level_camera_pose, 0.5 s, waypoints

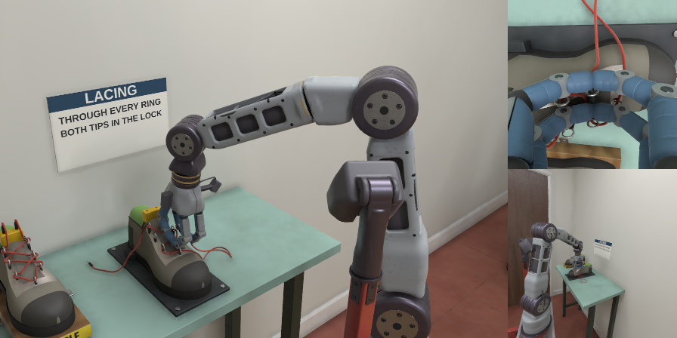R -150 604 939, -13 99 6, 64 13 -75, 0, tips 18 -5 131, 18 5 131, -18 7 132, -18 -7 132. Base. Camera 697, 1 41 91, 100 -2 0
R463651485487599506564513425000t500500500i500500500m500500500r500500500 B500500500

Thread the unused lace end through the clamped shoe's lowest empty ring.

R460648481490596524562525425000t500516487i500475480m500475479r500524480
